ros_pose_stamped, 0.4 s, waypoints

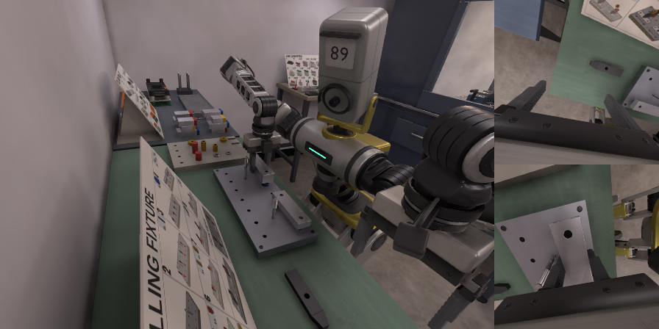R 249 -109 38, 0 0 -100, -100 9 0, 40. L 336 391 154, 0 0 -100, 0 -100 0, 110. Base. Camera 632 474 449, -43 -75 -50, -88 47 6
right_pose: {position: {x: 0.2494, y: -0.1091, z: 0.0383}, orientation: {x: -0.674, y: 0.739, z: 0.000, w: 0.002}}
right_gripper: {position: 0.0398}
left_pose: {position: {x: 0.3364, y: 0.3911, z: 0.1541}, orientation: {x: -1.000, y: 0.000, z: -0.001, w: 0.000}}
left_gripper: {position: 0.1100}
base: {forward: 0.0000, left: 0.0000, turn_left: 0.000}

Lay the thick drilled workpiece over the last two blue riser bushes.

right_pose: {position: {x: 0.2491, y: -0.1092, z: 0.0326}, orientation: {x: -0.674, y: 0.738, z: 0.000, w: 0.002}}
right_gripper: {position: 0.0235}
left_pose: {position: {x: 0.3364, y: 0.3908, z: 0.1543}, orientation: {x: -1.000, y: 0.000, z: -0.001, w: 0.000}}
